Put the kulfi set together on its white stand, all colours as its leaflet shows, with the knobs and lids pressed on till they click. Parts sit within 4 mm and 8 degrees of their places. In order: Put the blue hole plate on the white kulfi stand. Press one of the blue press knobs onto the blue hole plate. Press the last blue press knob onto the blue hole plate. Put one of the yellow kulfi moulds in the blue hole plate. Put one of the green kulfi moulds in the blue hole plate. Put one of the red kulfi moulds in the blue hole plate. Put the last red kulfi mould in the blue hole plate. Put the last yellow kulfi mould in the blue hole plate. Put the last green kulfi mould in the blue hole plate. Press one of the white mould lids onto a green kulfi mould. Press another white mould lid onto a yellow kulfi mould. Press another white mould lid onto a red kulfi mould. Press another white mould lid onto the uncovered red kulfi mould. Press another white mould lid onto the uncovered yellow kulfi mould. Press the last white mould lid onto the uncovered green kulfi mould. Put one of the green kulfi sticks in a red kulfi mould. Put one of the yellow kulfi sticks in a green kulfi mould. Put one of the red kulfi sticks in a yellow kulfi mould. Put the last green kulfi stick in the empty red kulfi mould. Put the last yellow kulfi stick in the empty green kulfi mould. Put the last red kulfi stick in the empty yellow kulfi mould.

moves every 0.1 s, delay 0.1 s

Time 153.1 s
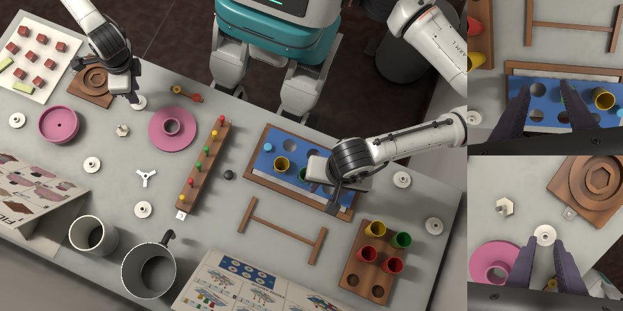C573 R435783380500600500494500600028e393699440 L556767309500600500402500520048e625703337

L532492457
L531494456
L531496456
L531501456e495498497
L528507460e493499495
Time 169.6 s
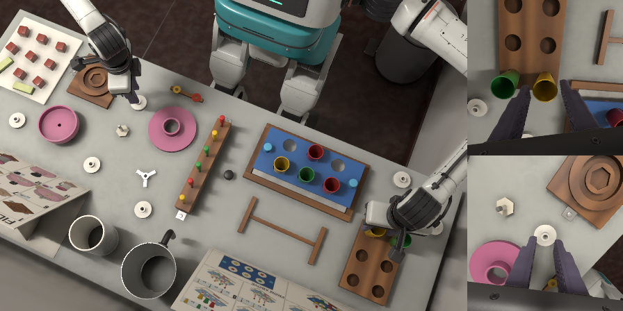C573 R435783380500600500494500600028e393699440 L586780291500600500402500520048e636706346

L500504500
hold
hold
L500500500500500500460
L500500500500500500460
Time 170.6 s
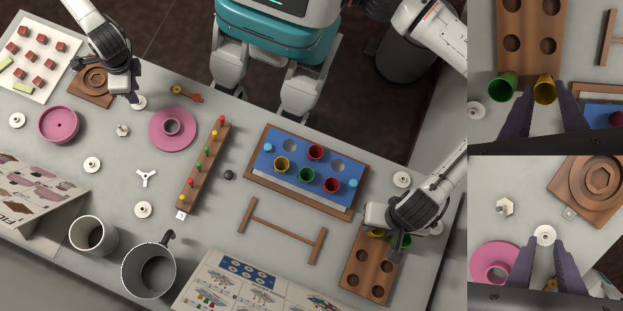C573 R435783380500600500494500600028e393699440 L586782291500600500402500520034e635706346

L500500500500500500490
hold
hold
hold
hold
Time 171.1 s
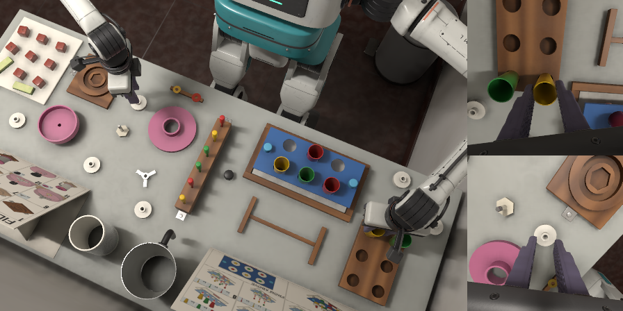C573 R435783380500600500494500600028e393699440 L586782291500600500402500520034e635706346

L500486500
L499472502
L495463509
L491461517
L487466528
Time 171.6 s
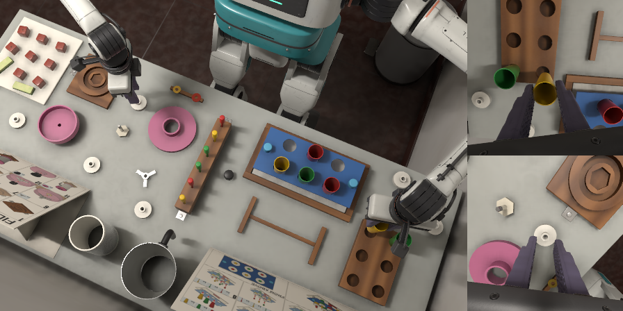C573 R435783380500600500494500600028e393699440 L584769293500600499402500520034e636704347

L484475536
L482482541
L480487543e504493506
L479490544e503495503
L479493544e500498500
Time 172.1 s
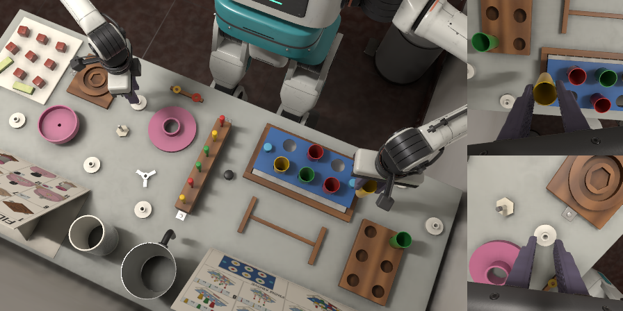C573 R435783380500600500494500600028e393699440 L575758314501600499402501520034e639701351

L480501543e500499499
L482508539
L488515524
L495519509
L499513501
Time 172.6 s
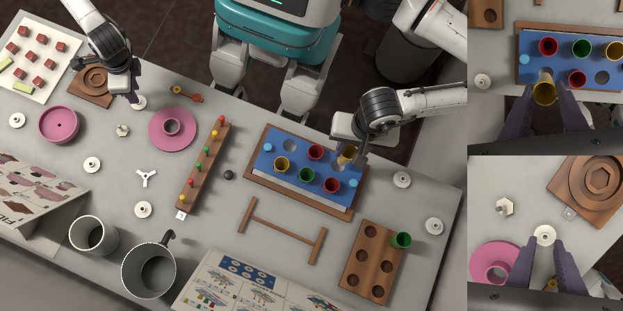C573 R435783380500600500494500600028e393698440 L567761332501600500402501520034e639701350

hold
L500500500
hold
L500503500
L501513500
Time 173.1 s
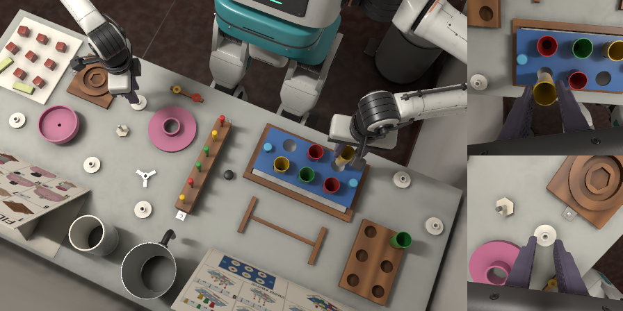C573 R435783380500600500494500600028e393698440 L567763332500600500402500520034e639702350

L501525501
L500532500
L500533500
L500526500
L500517500
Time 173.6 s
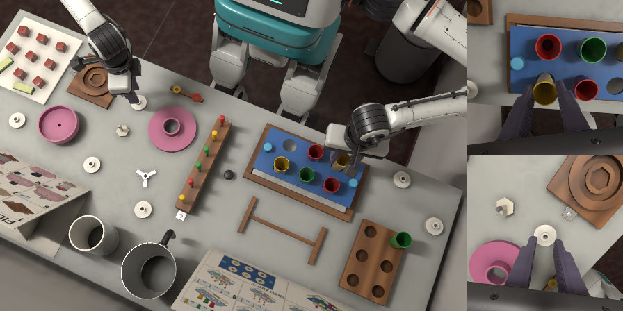C573 R435783380500600500494500600028e393698440 L567778332501600500402500520034e639705350

L500509500
L500504500500500500514
hold
hold
hold
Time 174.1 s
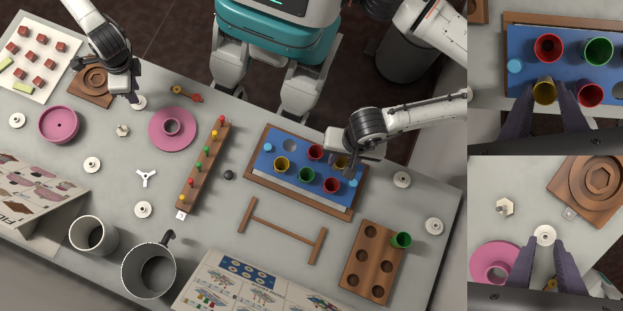C573 R435783380500600500494500600028e393698440 L567781332500600500402500520034e639706350

hold
hold
hold
hold
L501485499
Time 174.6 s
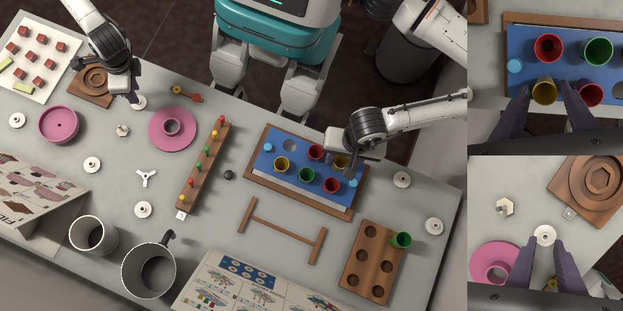C573 R435783380500600500494500600028e393698440 L567781332500600500402500520048e639706350

L503470496
L512469482
L523476467
L529483459500500500500
L530488457
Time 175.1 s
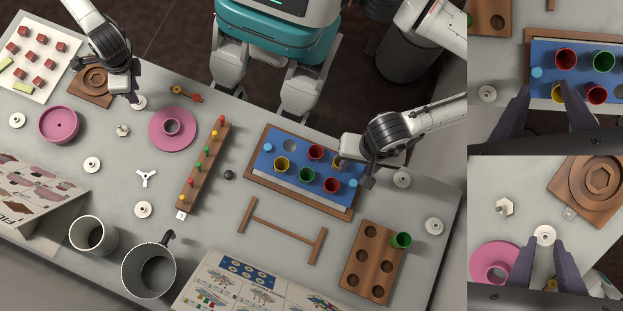C573 R435783380500600500494500600028e393698440 L572769324500600500402500520048e641704353

L530491457
L530492456
L531494455
Re500500501 L531496456e494496492
L530501456e492496490
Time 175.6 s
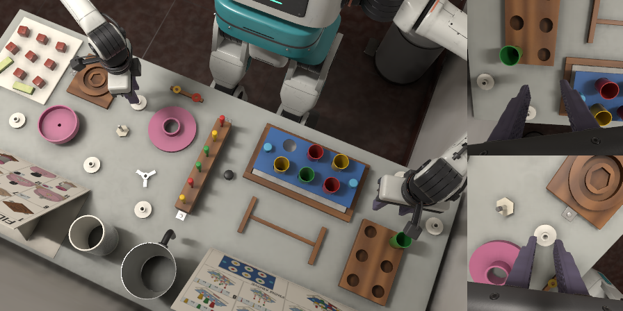C573 R435783380500600500494500600028e393698440 L591764298500600501402499520048e642704353

L528507459e491500489
L518516474e494502494
L507521489
L501514497
hold
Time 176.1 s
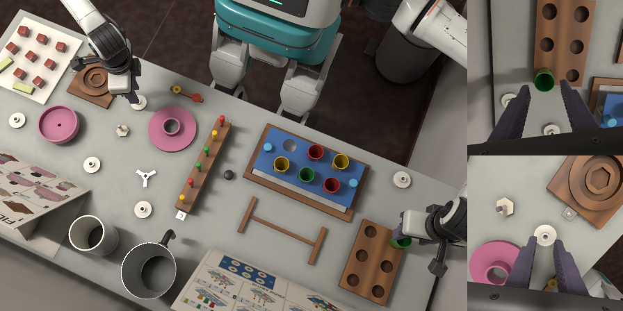C573 R435783380500600500494500600028e393699440 L600770284500600501402500520048e638703349

L500501500
hold
L500502500
L500510500
L500519500
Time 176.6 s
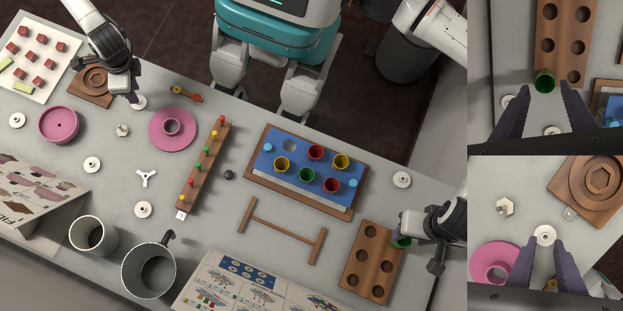C573 R435783380500600500494500600028e393699440 L600771284500600500402500520048e638704349

L500522499
L500521499
L500515500
L500509500
L500504500
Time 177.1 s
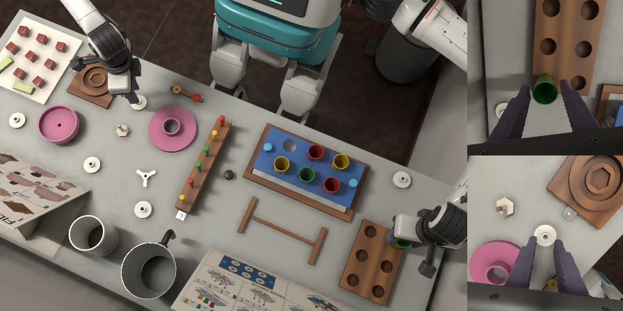C573 R435783380500600500494500600028e393699440 L600781284500600500402500520048e638706349

hold
hold
L500500500500500500460
L500500500500500500460
L500500500500500500460
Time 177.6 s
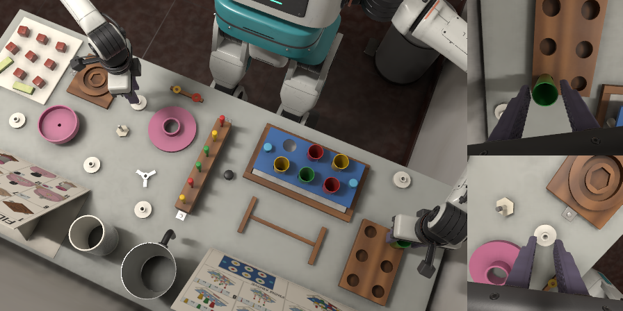C573 R435783380500600500494500600028e393699440 L600782284500600500402500520048e638706349

hold
hold
L500500500500500500464
hold
hold
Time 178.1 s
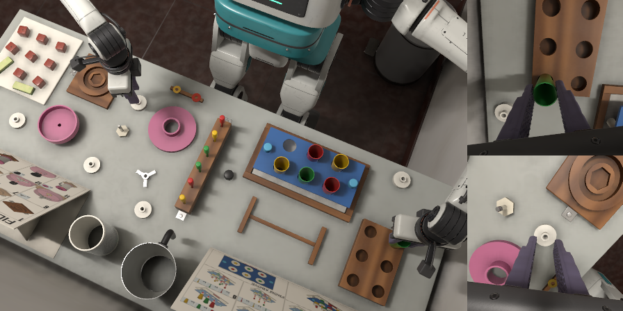C573 R435783380500600500494500600028e393699440 L600782284500600500402500520034e638706349

hold
hold
hold
L500484500
L499467501
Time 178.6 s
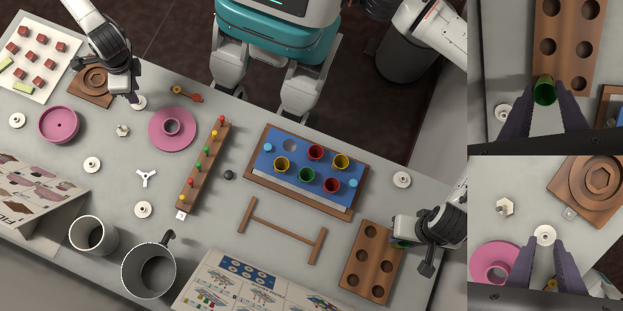C573 R435783380500600500494500600028e393699440 L601781284500600500402500520034e638706349

L493456507
L486455514
L476462523
L468474531
L463485536e500495501
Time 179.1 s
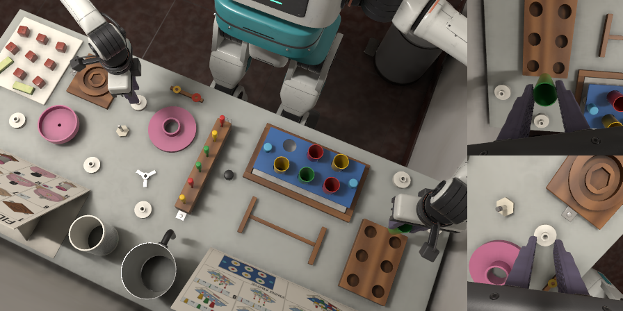C573 R435783380500600500494500600028e393699440 L592760291501600499402501520034e639703350

L460493538e498495498
L459496539e496497495
L459498539e493497492
L459498539
L459498539
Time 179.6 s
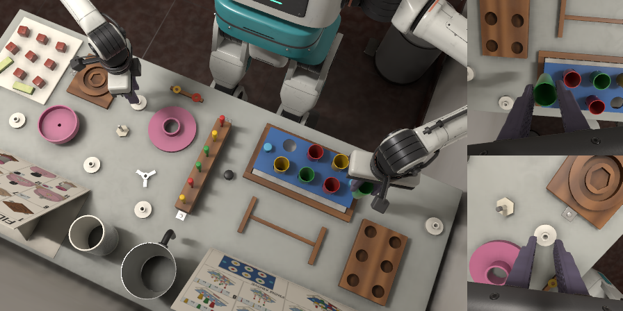C573 R435783380500600500494500600028e393698440 L573756310501600499402501520034e637700348

L459498539
L459499539
L459499539
L459500539e468489478
L460505537e464492478
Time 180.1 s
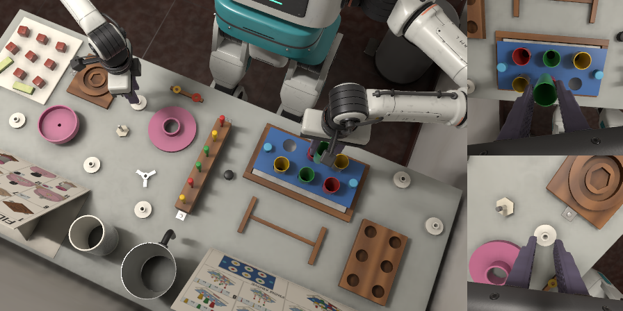C573 R435783380500600500494500600028e393699440 L549755333501600499402501520034e625698338

L464511534e463498480
L477519522e476503488
L491522509e491509495
L498515502e500507499
Le501503500
